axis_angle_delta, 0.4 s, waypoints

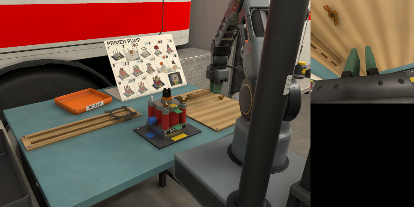R 487 -230 72, 1 0 -100, -99 15 0, 16. Base. Camera -316 539 466, 80 -46 -39, -49 -87 1

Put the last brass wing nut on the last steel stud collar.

position: 3.6 -7.8 -3.2; rotation: -0.04 -0.01 1.00 11.1
base: 0.0 0.0 0.0
